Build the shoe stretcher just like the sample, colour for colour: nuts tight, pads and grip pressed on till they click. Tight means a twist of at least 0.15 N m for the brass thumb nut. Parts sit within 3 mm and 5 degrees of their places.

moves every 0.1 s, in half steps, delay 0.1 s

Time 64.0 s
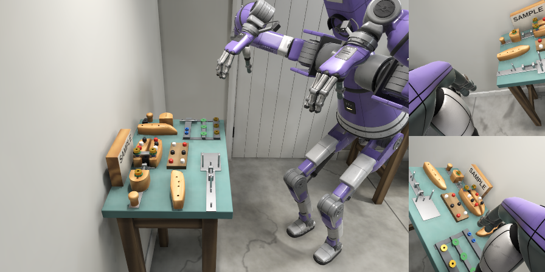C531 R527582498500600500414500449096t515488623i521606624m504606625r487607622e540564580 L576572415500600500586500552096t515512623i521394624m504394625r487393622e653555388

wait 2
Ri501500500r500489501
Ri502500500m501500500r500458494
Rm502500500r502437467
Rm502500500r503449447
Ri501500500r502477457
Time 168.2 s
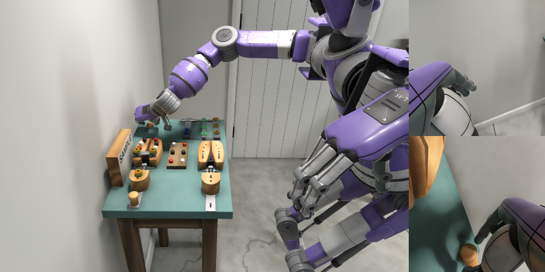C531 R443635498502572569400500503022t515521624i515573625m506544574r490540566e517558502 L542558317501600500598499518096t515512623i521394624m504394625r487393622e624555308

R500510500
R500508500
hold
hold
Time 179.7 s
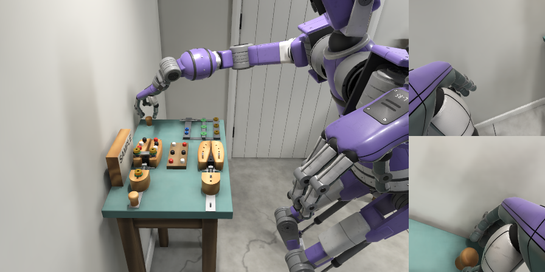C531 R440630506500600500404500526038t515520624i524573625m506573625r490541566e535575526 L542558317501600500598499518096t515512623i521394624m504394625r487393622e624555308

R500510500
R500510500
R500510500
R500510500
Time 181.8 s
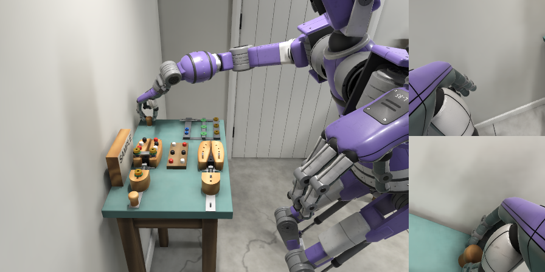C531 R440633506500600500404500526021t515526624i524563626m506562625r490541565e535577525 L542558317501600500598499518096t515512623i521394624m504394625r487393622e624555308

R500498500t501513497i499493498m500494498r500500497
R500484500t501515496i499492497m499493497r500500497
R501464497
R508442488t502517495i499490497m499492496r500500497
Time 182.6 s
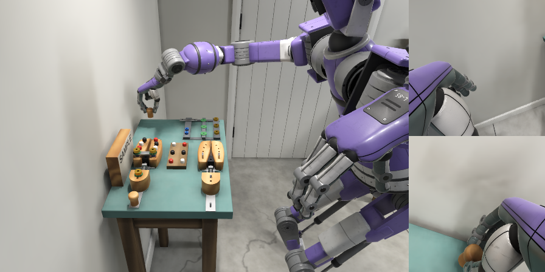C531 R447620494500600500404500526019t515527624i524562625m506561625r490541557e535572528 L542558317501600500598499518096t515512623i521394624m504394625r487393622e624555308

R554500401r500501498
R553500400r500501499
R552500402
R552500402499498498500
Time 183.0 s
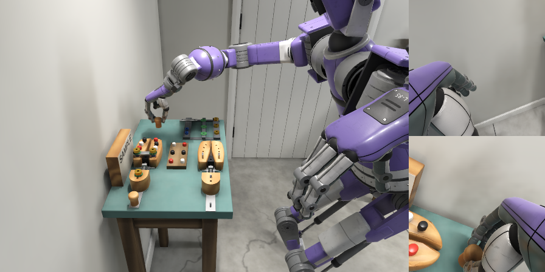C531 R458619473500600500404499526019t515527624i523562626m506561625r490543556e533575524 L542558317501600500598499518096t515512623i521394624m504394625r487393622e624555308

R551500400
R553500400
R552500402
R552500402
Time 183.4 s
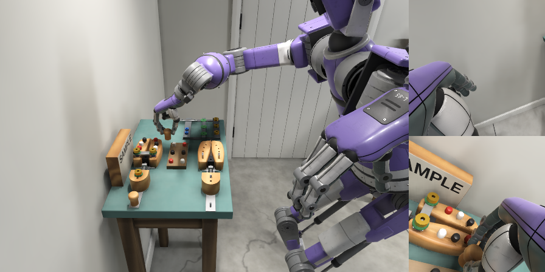C531 R469619452500600500403500526019t515527624i523562626m506561625r490543556e527578514 L542558317501600500598499518096t515512623i521394624m504394625r487393622e624555308

R553500400e463498433
R552500402e461474432
R552498402e458456426
R551498400e460448415
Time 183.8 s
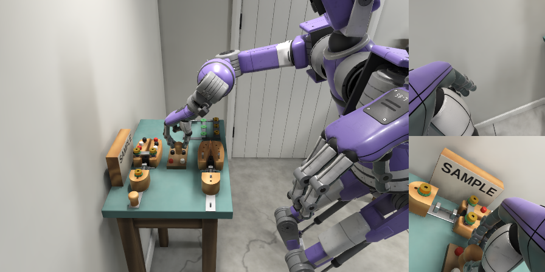C531 R481619431500600500403500526019t515527624i523562626m506561625r490543556e518574499 L542558317501600500598499518096t515512623i521394624m504394625r487393622e624555308

R552500402e466446408
R552498402e476462402
R553498404e489498402
R551498405e500516402
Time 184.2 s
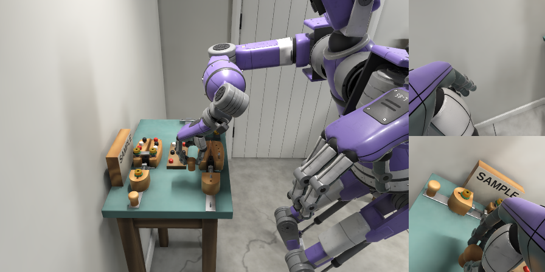C531 R492619410500600500403500526019t515527624i523562626m506561625r490543556e513567479 L542558317501600500598499518096t515512623i521394624m504394625r487393622e624555308

R552502402
R547510411
R541524426
R524534455
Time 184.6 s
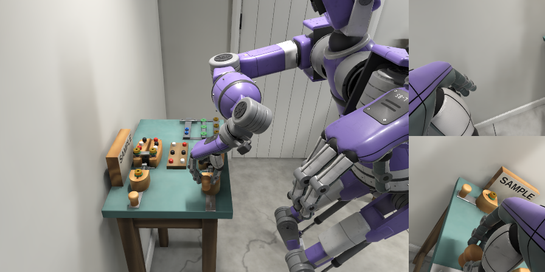C531 R502621391500600500403500526019t515527624i523562626m506561625r490543556e516570459 L542558317501600500598499518096t515512623i521394624m504394625r487393622e624555308

R508536484
R501522497
hold
hold
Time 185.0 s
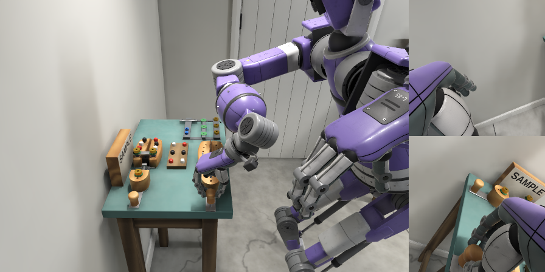C531 R503626389500600500403500526019t515527624i523562626m506561625r490543556e517572457 L542558317501600500598499518096t515512623i521394624m504394625r487393622e624555308

hold
R501502502
R501506502
R501510502501500502500
R500510500
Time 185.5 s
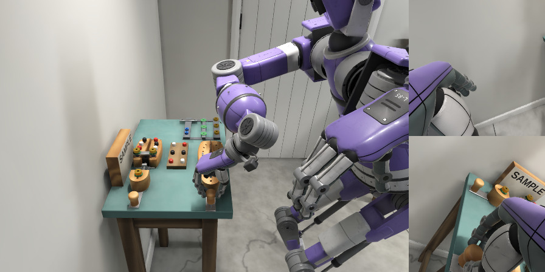C531 R503627390500600500403500526019t515527624i523562626m506561625r490543556e517573457 L542558317501600500598499518096t515512623i521394624m504394625r487393622e624555308

R500510500
R500510500
R500510500
R500512500
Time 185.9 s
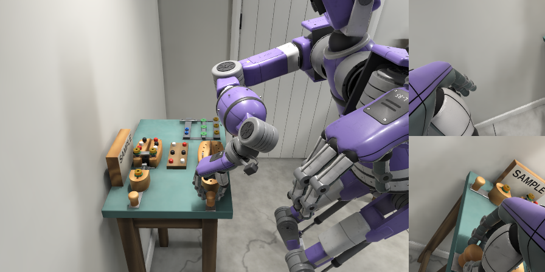C531 R503629390499600500403499526019t515527624i523562626m506561625r490543556e517574457 L542558317501600500598499518096t515512623i521394624m504394625r487393622e624555308

R500512500
R500510500
R500506500
R500504500
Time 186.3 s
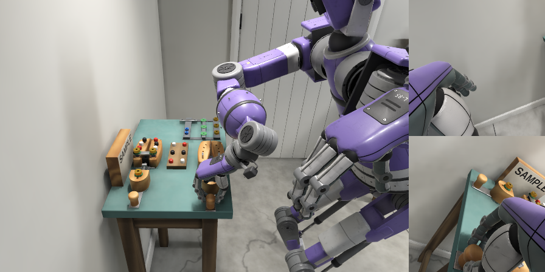C531 R503632390499600500403499526019t515527624i523562626m506561625r490543556e517575457 L542558317501600500598499518096t515512623i521394624m504394625r487393622e624555308

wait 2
Rt501512497i499493498m500495498
Rt500499500i500499500m500499500
Ri500501500m500501500
Rt500499500i500502500m500502500
Rt500499500i500503500m500503500
Rt500498500i500503500m500503500
R500500500t500494500i500508500m500509500r500499504
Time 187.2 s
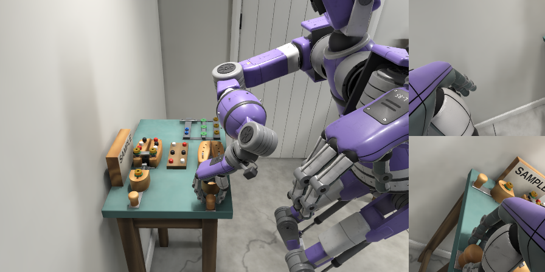C531 R503632390499600500403499526025t515524624i524565626m506564625r490543556e517575457 L542558317501600500598499518096t515512623i521394624m504394625r487393622e624555308

Rt500495500r500499505
Rt500499500r500499505
Rr500499505
R500494500r500499505
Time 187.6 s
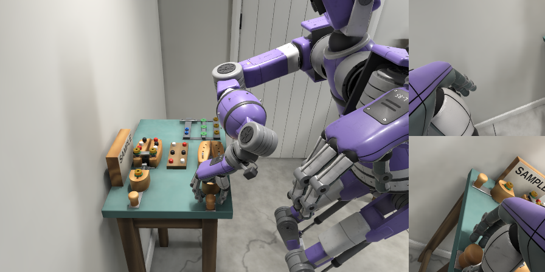C531 R503632390499600500403499526036t514521624i524572626m506572625r490541561e517575457 L542558317501600500598499518096t515512623i521394624m504394625r487393622e624555308

R500482500i500500499
R494474502
R484474504
R476480506
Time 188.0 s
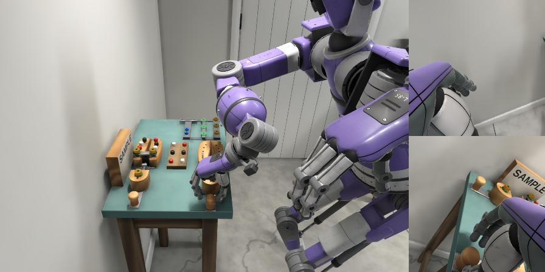C531 R502628390499600500403499526035t515522624i524572625m506572625r490540566e516572458 L542558317501600500598499518096t515512623i521394624m504394625r487393622e624555308

R472490505499502498500
R478498505
R488500503
hold
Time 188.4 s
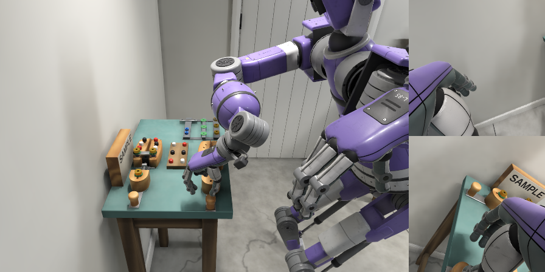C531 R497626391500600500404500526035t515522624i524572625m506572625r490540566e516571459 L542558317501600500598499518096t515512623i521394624m504394625r487393622e624555308

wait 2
R500502500
R500506500
R500508500
R500510500
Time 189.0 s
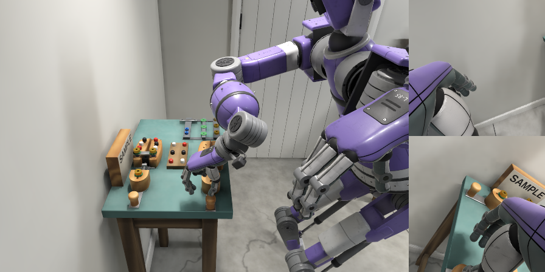C531 R497627391500600500404500526035t515522624i524572625m506572625r490540566e516571459 L542558317501600500598499518096t515512623i521394624m504394625r487393622e624555308

R500510500e503512501
R500512500
R500516500t501500500
R500520500
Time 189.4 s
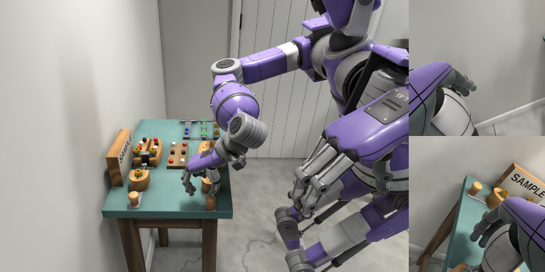C531 R497627391500600499404500526035t514522624i524572625m506572625r490540566e516573459 L543558317501600500598499518096t515512623i521394624m504394625r487393622e624555308

R501520502
hold
R499516503t503500501
R499512503
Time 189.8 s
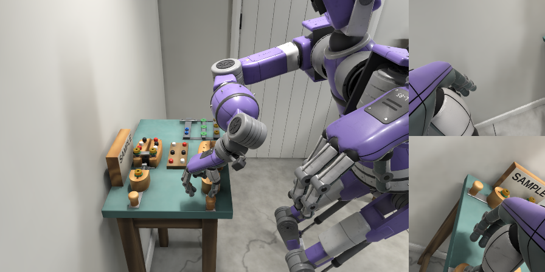C531 R497628391501600499404501526035t513522624i524572625m506572625r490540566e516573460 L543558317501600500598499518096t515512623i521394624m504394625r487393622e624555308

R501506502
R500502500t503500501
R500500500
R500498500
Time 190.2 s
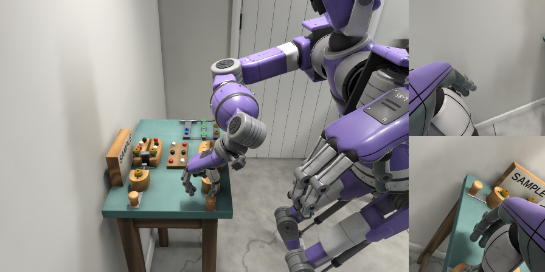C531 R497627391501600500404501526035t514522625i524572625m506572625r490540566e516572459 L542558317501600500598499518096t515512623i521394624m504394625r487393622e624555308

R500496500
hold
Rt499500499
hold
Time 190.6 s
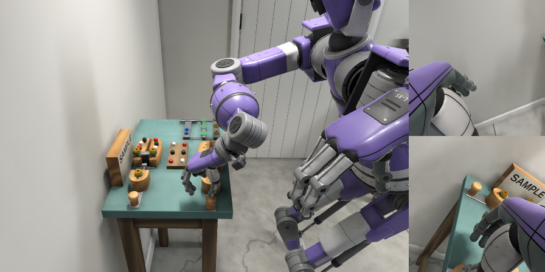C531 R497627391500600500404500526035t516522624i524572625m506572625r490540566e516572459 L542558317501600500598499518096t515512623i521394624m504394625r487393622e624555308

hold
R509496501t499500500
R520492500
R528498499
R530506500
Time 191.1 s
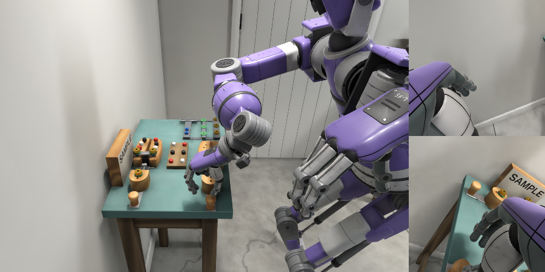C531 R500626391500600500404500526035t515522624i524572625m506572625r490540566e516572459 L542558317501600500598499518096t515512623i521394624m504394625r487393622e624555308

R522508500
hold
hold
R500500500
hold
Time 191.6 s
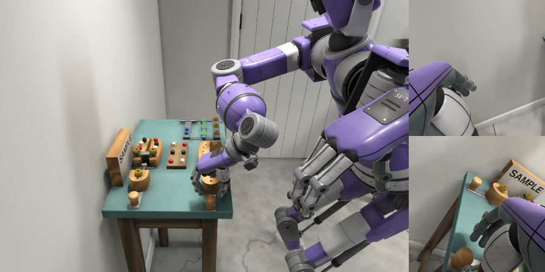C531 R503627391500600500404500526035t515522624i524572625m506572625r490540566e516573459 L542558317501600500598499518096t515512623i521394624m504394625r487393622e624555308

Rt500496501i500505502m500496498
Rt499486502i497516503m499483487
Rt500475501i496526501m499472467
Rt500472498i495526497m500478459
Rt501479497i494517496m501490465
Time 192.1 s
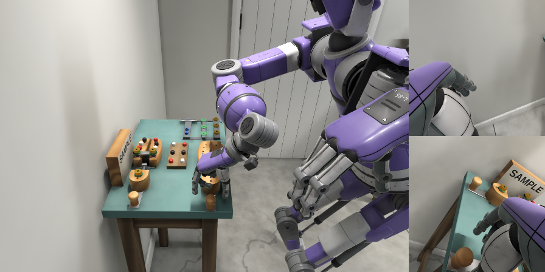C531 R503627391500600500404500526058t515499626i520598627m505545593r490540566e516573458 L542558317501600500598499518096t515512623i521394624m504394625r487393622e624555308

Rt500489497m501498484
Rm501499494
Rm500500497
hold
hold
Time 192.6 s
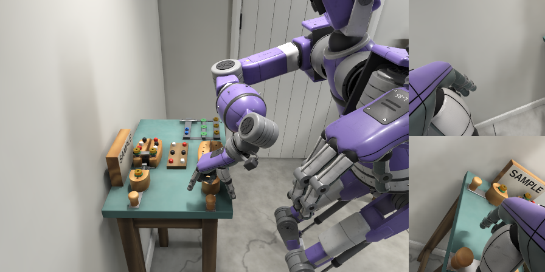C531 R503627391500600500404500526072t515488623i516606624m506543575r490540566e516573458 L542558317501600500598499518096t515512623i521394624m504394625r487393622e624555308

R500484500t500510502i499490502
R499468503t500516502i499485502
R495458519501502502500t500515499i500484498
R491460541501506502500t500511494i500489492e487472536
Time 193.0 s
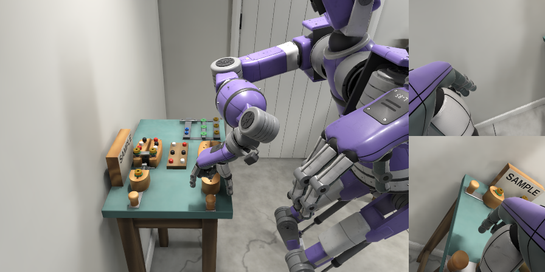C531 R503621392500600500404500527050t515502625i515591625m506544574r490540566e515570460 L542558317501600500598499518096t515512623i521394624m504394625r487393622e624555308

R486478569500510500500t500509488i500490485e483454557
R481502588500512500500t501510484i501490485e484440570
R478512598503514501500t501510487i501490490e489448578
R477512601503516501500t501512493i501490496e497474581
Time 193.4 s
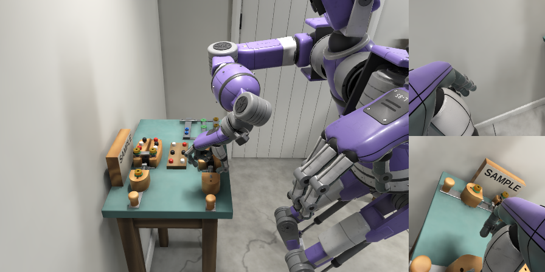C531 R499620410498600500406498535030t516515609i516576608m506544574r490540566e512560474 L542558317501600500598499518096t515512623i521394624m504394625r487393622e624555308

R477512601502516499500t501511498i501490500e504490583
R476514599502516499500t501510500i501495500e507476579
R476514599503516501500i501495500e511472578
R478512598503514501500t500497499i501497498
